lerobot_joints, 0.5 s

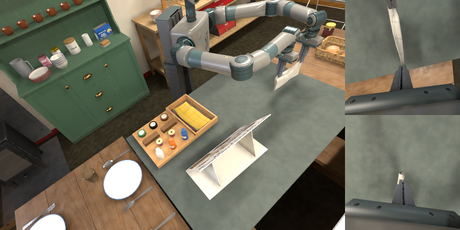R joints 98 20 -90 88 -84 92 7, 643 -50 150, 1 0 -100, -88 48 -1, 2. L joints 95 19 -87 67 93 -96 -70, 737 125 149, 0 0 -100, -88 48 0, 2. Torso joints 622. Base. Camera 666 -1117 985, -45 49 -75, 85 48 -19
{"right_j1.pos": 97.5, "right_j2.pos": 19.5, "right_j3.pos": -89.9, "right_j4.pos": 88.0, "right_j5.pos": -83.8, "right_j6.pos": 92.4, "right_j7.pos": 7.1, "right_grip.pos": 2, "left_j1.pos": 95.1, "left_j2.pos": 19.5, "left_j3.pos": -87.2, "left_j4.pos": 67.2, "left_j5.pos": 92.7, "left_j6.pos": -95.8, "left_j7.pos": -70.4, "left_grip.pos": 2, "t1.pos": 622.3, "forward.pos": 0.0, "left.pos": 0.0, "turn_left.pos": 0.0}

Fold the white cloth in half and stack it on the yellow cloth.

{"right_j1.pos": 101.8, "right_j2.pos": 24.8, "right_j3.pos": -87.9, "right_j4.pos": 104.3, "right_j5.pos": -78.2, "right_j6.pos": 94.3, "right_j7.pos": 34.4, "right_grip.pos": 2, "left_j1.pos": 97.6, "left_j2.pos": 17.7, "left_j3.pos": -84.8, "left_j4.pos": 74.5, "left_j5.pos": 94.9, "left_j6.pos": -99.1, "left_j7.pos": -76.6, "left_grip.pos": 2, "t1.pos": 622.3, "forward.pos": -0.1, "left.pos": 0.0, "turn_left.pos": 0.0}
